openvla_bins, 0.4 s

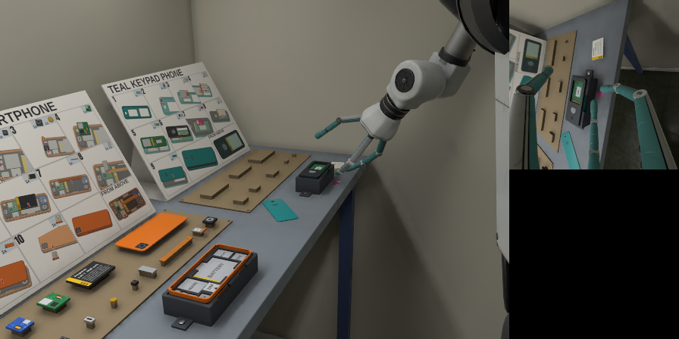R 210 -10 1151, -39 57 72, 51 79 -35, 78, tips 0 -96 200, 18 11 200, -17 10 199. Base. Camera 431, -4 -94 -33

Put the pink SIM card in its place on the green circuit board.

122 145 138 128 126 127 115 128 128 128 128 128 128 128 128 128 128 128 128
